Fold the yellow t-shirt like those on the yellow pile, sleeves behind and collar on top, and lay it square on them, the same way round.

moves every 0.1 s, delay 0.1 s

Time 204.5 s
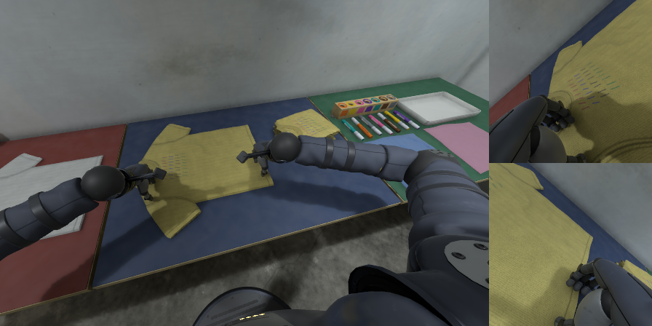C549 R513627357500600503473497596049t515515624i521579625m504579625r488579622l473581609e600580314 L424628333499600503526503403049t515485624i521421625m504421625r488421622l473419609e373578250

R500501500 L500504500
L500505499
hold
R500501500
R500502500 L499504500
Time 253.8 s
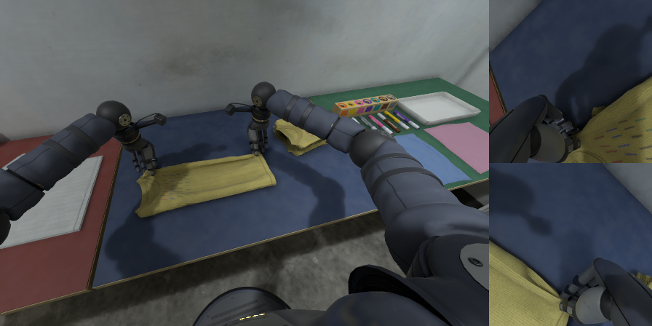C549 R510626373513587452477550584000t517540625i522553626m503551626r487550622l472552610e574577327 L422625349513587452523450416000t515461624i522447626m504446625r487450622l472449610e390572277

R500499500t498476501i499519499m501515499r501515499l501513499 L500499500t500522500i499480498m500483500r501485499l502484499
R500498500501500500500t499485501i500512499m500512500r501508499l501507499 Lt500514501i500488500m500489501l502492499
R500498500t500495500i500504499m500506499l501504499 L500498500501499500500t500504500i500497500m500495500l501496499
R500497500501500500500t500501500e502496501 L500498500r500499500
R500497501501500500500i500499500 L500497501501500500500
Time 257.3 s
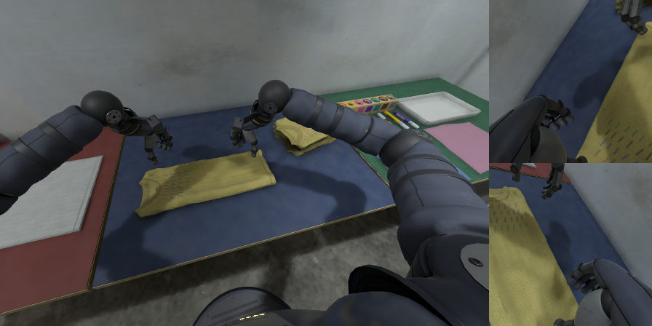C549 R500608358511599491428514567054t515512624i521582625m504581625r487582621l472585609e588574323 L434608353496599486474485405055t515489624i521418625m504418625r487418621l473415609e384569272

R489500484501485502500 L513500501503514499500
R489500485501486502500 L514500501502515499500
R489500485501486502500 L513500501502514499500e504499505
R489500485501485502500 L514500502502514499500
R488501485501485502500 L514501502502514499500
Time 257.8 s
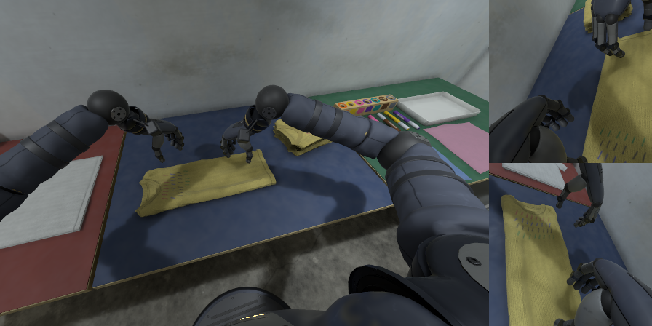C549 R494608350509599496412510546054t515512624i521582625m504582625r487582621l472585609e587575323 L441608354495600492449490414055t515489624i521418625m504418625r487418621l473415609e386570274

R486501485501485503500 L515501502502515498500
R485503484500484503500 L515503502502516498500
R485504484500484503500 L516504502502516498500
R485505484500484502500 L517505502501516498500
R484505484500484502500 L517505502501516498500
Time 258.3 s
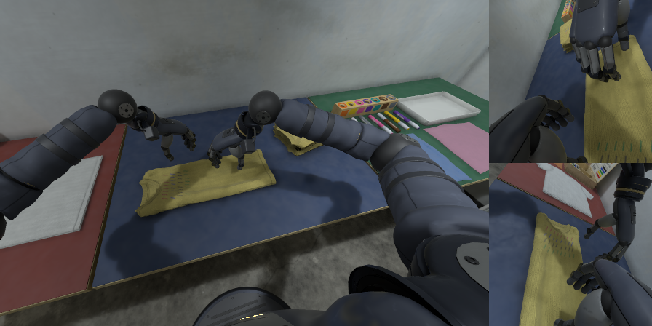C549 R487609342505600499402505518054t515512624i521582625m504582625r487582621l472585609e584577324 L449609356496600497427495432055t515489624i521418625m504418625r487418621l473415609e390572277

R484506485500485502500e490504503 L517506502501515498500
R485507486500486502500e489504503 L516507502501515498500
R486507487500486502500e489505502 L514508502501514498500
R487508489500488502500 L513508502501512499500
R489508492500490502500 L511508502501509499500
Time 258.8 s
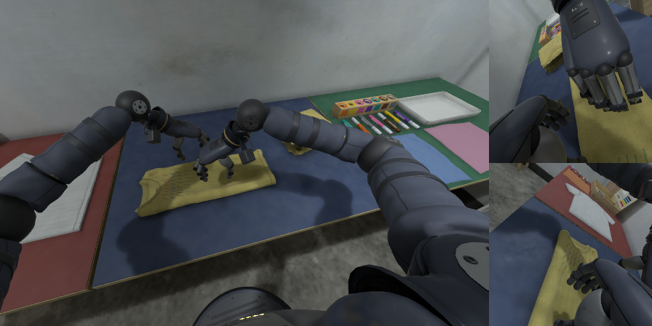C549 R478612334502600500401502490054t515512624i521582625m504582625r487582621l472585609e578580325 L458612357499600499411499455055t515489624i521418625m504418625r487418621l473415609e397575282

R491508493499492501500 L509508501501508499500
R493508495499494500500 L506507501500506500500
R495508496500495500500 L505508502500505500500
R496509497500496500500 L504509502500504500500
R497510498500497500500 L504510501500503500500
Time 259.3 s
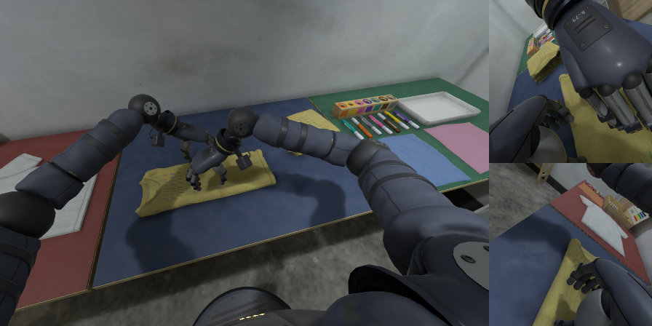C549 R474617330500600500403500476054t515512624i521582625m504582625r487582621l472585609e573583326 L463617358500600500405500468055t515489624i521418625m504418625r487418621l473415609e402577284

R497510499500498500500 L503510500500502500500
R498509499500498500500 L502509500500502500500
R499506499 L501506500
hold
hold
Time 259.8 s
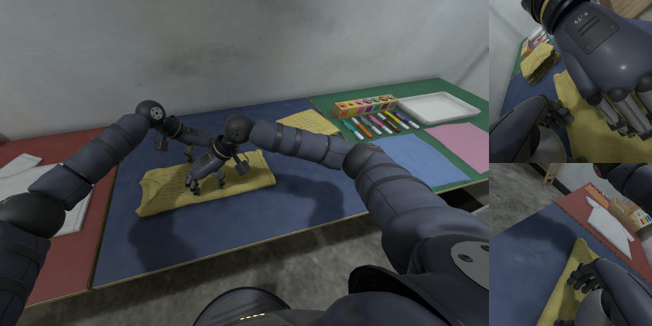C549 R473622330500600500404500472054t515512624i521582625m504582625r487582621l472585609e571585325 L464621358500600500404500472055t515489624i521418625m504418625r487418621l473415609e405579285

hold
R500502500 L500502500
R500504500 L500504500
R500506500 L500506499
R500507500 L500507499
R500508500501500500500 L500508499
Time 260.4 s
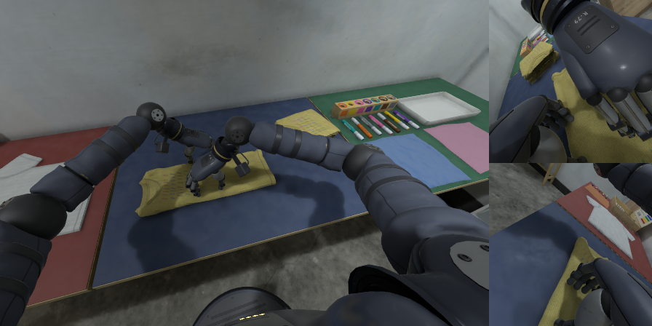C549 R473623330500600500404500472054t515512624i521582625m504582625r487582621l472585609e572586325 L464623358500600500404500472055t515489624i521418625m504418625r487418621l473415609e405580285

R500508500 L500508500
R500507500 L500507500
R500505500 L500505499500500501500
R500503499 L500503499
hold
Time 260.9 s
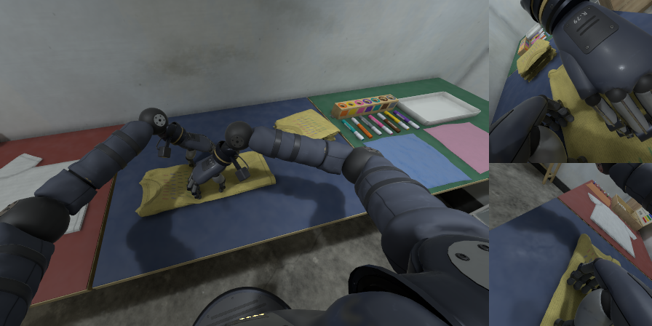C549 R472627330500600501404500472054t515512624i521582625m504582625r487582621l472585609e572588324 L464627358500600500404500472055t515489624i521418625m504418625r487418621l473415609e405581284

hold
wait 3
L500501500
R500502500 L500502500
L500504500
R500502500 L500504500
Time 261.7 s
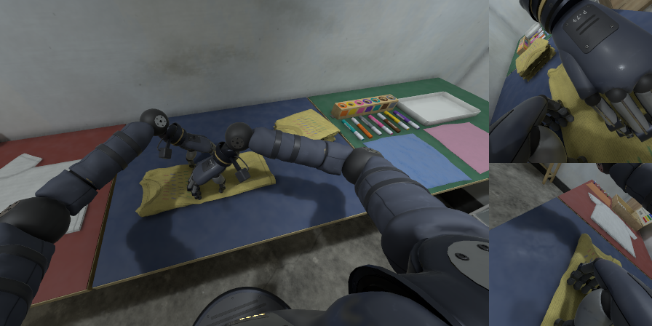C549 R472628330500600501404500472054t515512624i521582625m504581625r487582621l472585609e572588324 L464628358499600500404499472055t515489624i521418625m504418625r487418621l473415609e405582284

R500502500 L500505500
R500503500t500499500
L500505500
R500503500
R500504500m500501501 Lt500498500m500499501
Li500499501
Rt501500500 Lt500498501
Li500498501
Ri501501501 Lm501498501
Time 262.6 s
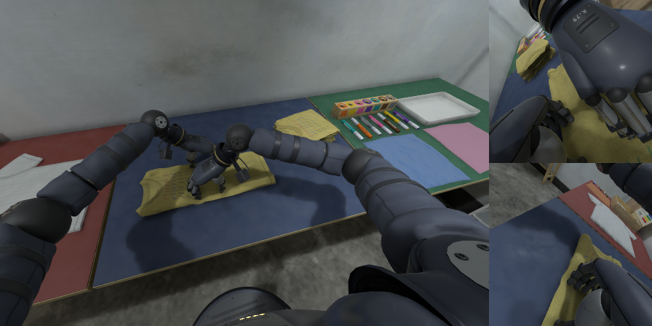C549 R472628330500600501404500472054t515512624i521581625m504581625r487582621l472585609e572588324 L464628359500600501404500472055t515489625i521419626m504419625r487418621l473415609e406582285

R501505501 L499505500t500498500
Rm500502500 Lm501498501
Rt501500500 Li501497500m500498501
Lm500498501
hold
Ri500502500 Li500498499
Lt500499499
Rt501501500i500500499m500501500r500499500 Lt500498499i500499499m500499500r500501500l500501500
Rt500505500i500495500m500495500r500495500l500496500 Lt500495500i500505500m500505500r500505500l500505500
R500504500 Lt500495500
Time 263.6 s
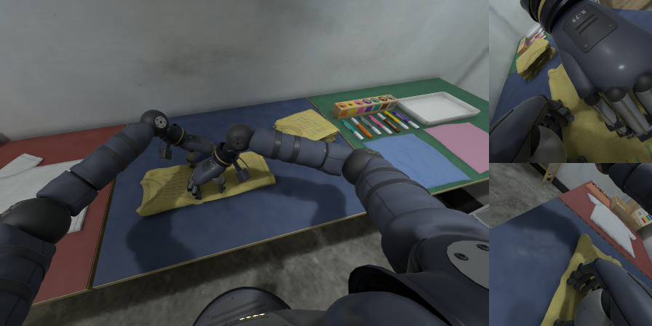C549 R472628330499600501404499472054t515512624i521581625m504582625r487582621l472584609e572588324 L464628359500600501404500472054t515488624i521418625m504418625r487418621l473416609e405582285

Rt500505500m500495500r500495500l500496500 Lt500495500r500505500l500505500
Rt500504500i500495500m500495500r500495500l500496500 Lt500496500i500505500m500505500r500505500l500505500
Rt500504500i500494500m500495500r500495500l500496500 Lt500496500i500505500m500505500r500505500l500505500
Rt500504500m500495500r500495500l500496500 Lt500496500m500505500r500505500l500505500
Rt500504500i500494500m500495500r500495500l500496500 Lt500496500i500504500m500505500r500505500l500505500
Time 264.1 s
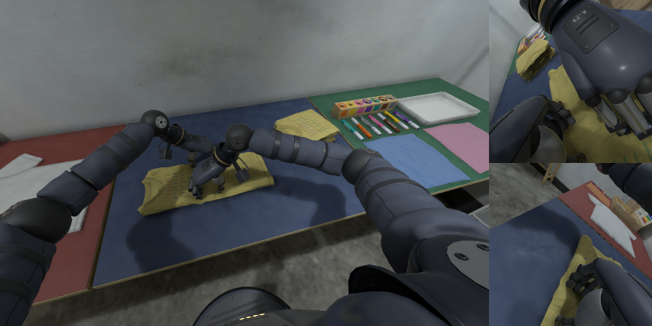C549 R472628330499600501404500472043t515517624i521576626m504575625r487574622l472577609e572588324 L464628359500600501404500472043t515484624i521425625m504425625r487427621l473424609e406582285

Rt500505500i500494500m500495500r500495500l500496500 Lt500495500i500504500m500505500r500505500l500505500
Rt500505500i500494500m500495500r500495500l500495500 L499504500i500504500r500505500l500505500
Rt500505500i500493500m500495500r500495500l500495500 Lt500495500i500504500m500504500r500505500l500505500
Rt500505500i500493500m500495500r500495500l500495500 L499505500t500495500i500504500m500504500r500505500l500505500
Rt500506500i500493500m500495500r500495500l500495500 Lt500495500i500504500m500504500r500505500l500505500
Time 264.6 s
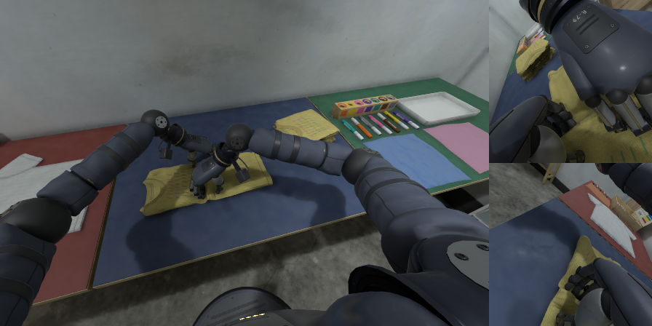C549 R472628330499600501404500472032t515522625i521569626m504568625r487566622l472570609e572588324 L464628359500600500404500472034t515479625i521430625m504431625r487434621l472432609e406582285

Rt500506500i500492500m500495500r500495500l500495500 Lt500494500i500504501m500504501r500505500l500505500
Rt500506500i500492500m500495500r500495500l500494500 Lt501494500i500504501m500504501r500505500l500505500
Rt500507500i500492499m500495500r500495500l500494500 Lt501494500i500505500m500504500r500505500l500505500
Rt500507500i500491499m500494500r500495500l500494500 Lt500493500i500507500m500506500r500505500l500505500
R501504501t500507499i500491499m500495500r500495500l501494500 L498505500t500493500i500507500m500506500r500505500l500505500
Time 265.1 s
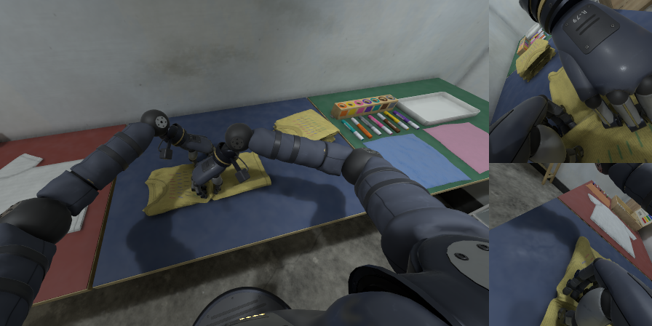C549 R472628330499600501404500472017t515528625i521561626m504561626r487559622l472562609e571588324 L464628359500600500404500472022t515473625i521436626m504436625r487442622l472440609e406582285

Rt500508499m500495500r500495500l501494500 Lt500493500i500506500r500505500l500505500
Rt500508499i500492499m500494500r500494500l500494500 Lt500493500i500507500m500505500r500505500l500505500
Ri500492499m500495500r500494500l500494500 Lt500492499i500507499m500505500r500505500l500505500
Rt501503499i500498499m500494499r500494500l500494500 Lt500491499i500508499m500505500r500505500l500505500
R501505501i499499499m500493499r500495499 Lt500494499i500508499m500506500r500505500l501504500
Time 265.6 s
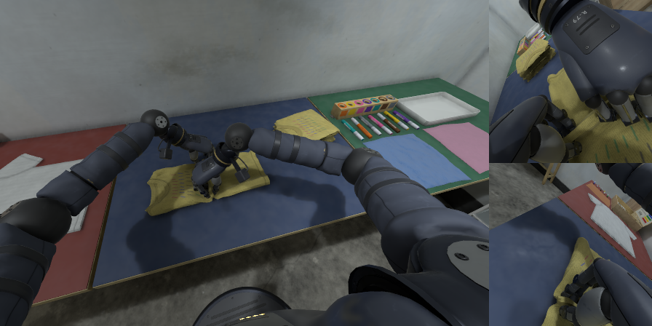C549 R472628330500600501404500472006t514532625i522553626m504554626r487551622l472553610e571588324 L464628359500600500404500472008t515467625i521444626m504444626r487449622l472447609e405582285

Lt500496499i499503499m500506500
Rt501514496i499493497m500497498 Lm500507499
Rt503528490i499486494m501495496l500499500 L498505500t501485496i499508497m500503498l500501500
Rt505540482i498480490m501492494 Lt503471489i499516494m500506496
Rt506542479i498479489m501490494 Lt505459480i498523490m501509494
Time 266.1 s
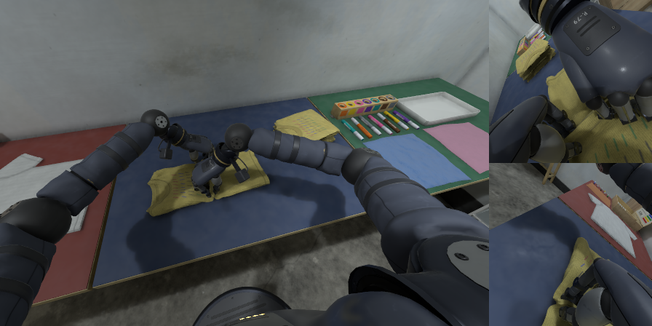C549 R472628330500600501404500472003t514531625i521549625m504551625r487549622l472549610e571588324 L464628358499600500404500472005t514467626i521446626m504447626r487453622l473451609e405582285

Rt506542480 Lt506457478i497524489m501511494
Ri497478489
Ri497477489
hold
R501504500i497476488
L499505500
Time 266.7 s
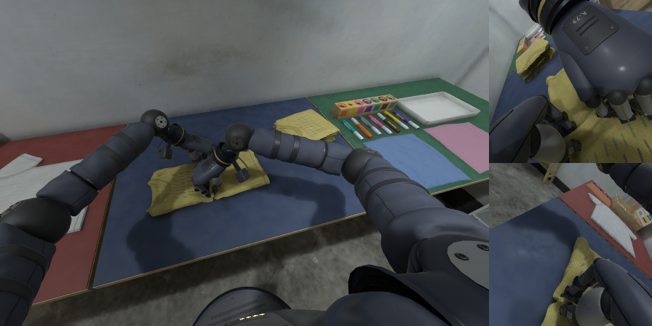C549 R472628330500600501404500472002t515534625i521551626m505552625r487549622l472549610e571588324 L464628358499600500404500472003t515465625i522447626m505447626r487453622l472451609e405582285

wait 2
R501500500 L499501500
R501495500 L499496500
R500490501 L499491501
R500486500t505540480 L499487500
R500483499 L500484500
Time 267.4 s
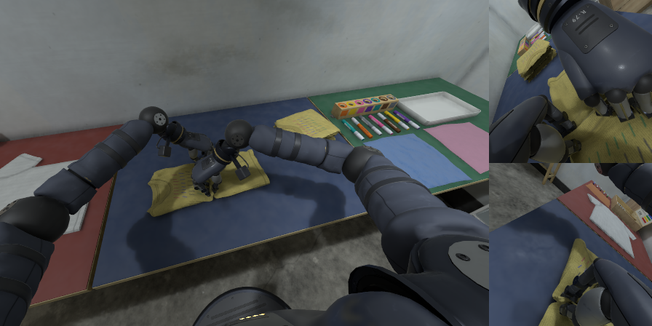C549 R472625330500600500404500472002t515534625i521551626m505552625r487549622l472549610e572587324 L464625358499600500404499472003t515464625i522447626m505447626r487453622l472451609e405581284

R500482500 L500482500
R500481501m500488494 L500480501
R501481500499500500500 L500481500
R500481499 L500480500
R500480500 L500480500
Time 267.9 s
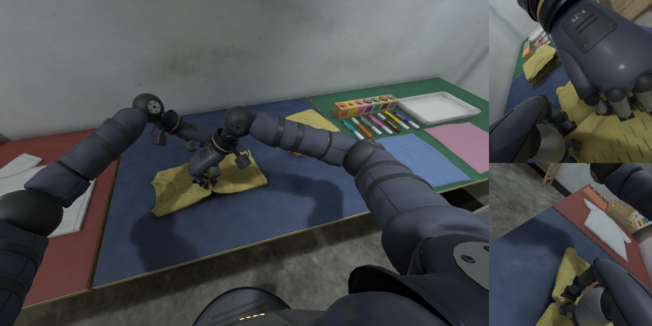C549 R473615330500600500404500472002t515534625i521551626m507552626r487549622l472549610e571583326 L464616358499600500404499472003t515464625i522447626m505447626r487453622l472451609e404577285

R500480500 L500480500
R500481500 L500480500
R500482499 L500481500
R500482499 L500483500
R501483500 L500484500
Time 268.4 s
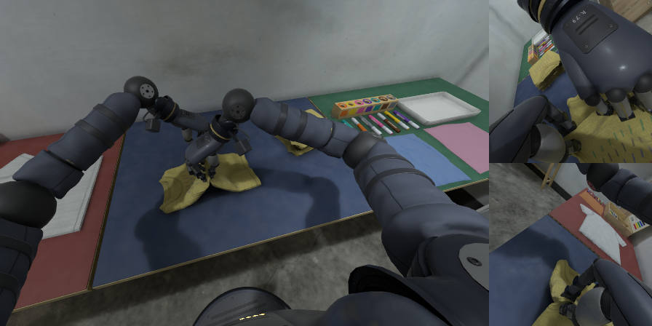C549 R473605330500600500404500472002t515534625i521551626m508552626r487549622l472549610e570579328 L464605358499600500404499472003t515464625i522447626m505447626r487453622l472451609e404573287

R501485500 L500485500
R500487500 L500487500e498491501
R500490500 L500489500
R500494500 L500494500
hold
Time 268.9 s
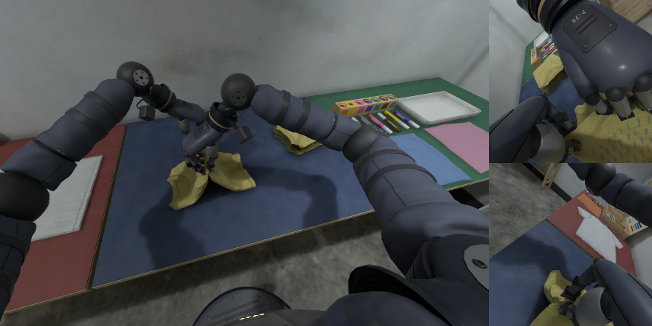C549 R473597330500600500404500472002t515534625i521551626m508552626r487549622l472549610e569575329 L464598358499600500404499472003t515464625i522447626m505447626r487453622l472451609e403568288

hold
L500500500
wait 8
R500496500 L500496500500499499500
R500492500 L500492500
R500489499 L500489500500500500500
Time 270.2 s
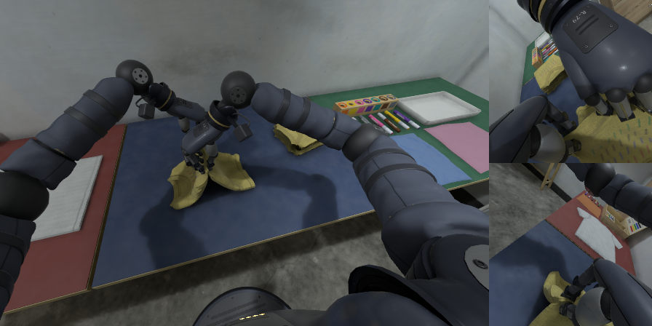C549 R473596330500600500404500472002t515534625i521551626m508552626r487549622l472549610e569575330 L464597358500600500404500471003t515464625i522447626m505446626r487453622l472451609e403567288

R500488499 L500488499
R500487500 L500486499
R500486500 L500485500
R500484499e498488503 L500484500
R500484499 L500484500
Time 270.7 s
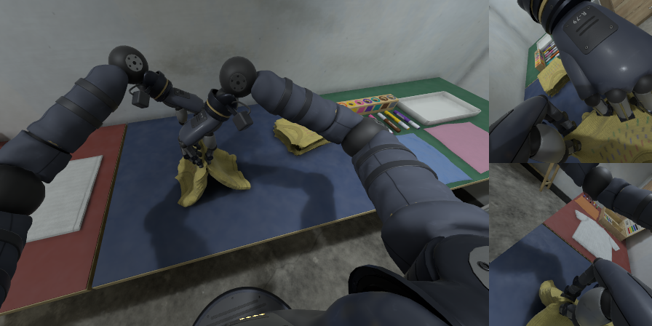C549 R473589330500600500404500472002t515534625i521551626m508552626r487549622l472549610e568571331 L464590358500600500404500472003t515464625i522447626m505446626r487453622l472451609e404564289

R500483500 L500483500
R500483500 L500483500
R500482500 L500482500
R500482499 L500482500
R500482499 L500481500
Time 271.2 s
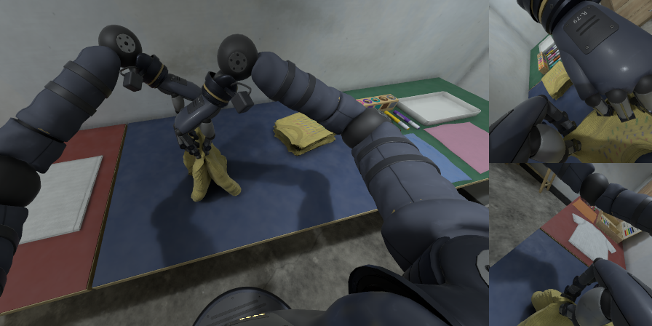C549 R473581330500600500404500472002t515534625i521551626m508552626r487549622l472549610e566566332 L464581358500600500404500472003t515464625i522447626m505446626r487453622l472451609e405560290

R500482500 L500482499
R500482500 L500482499
R500482499 L500482500
R500483499 L500483500
R500484500 L500483500e501488501
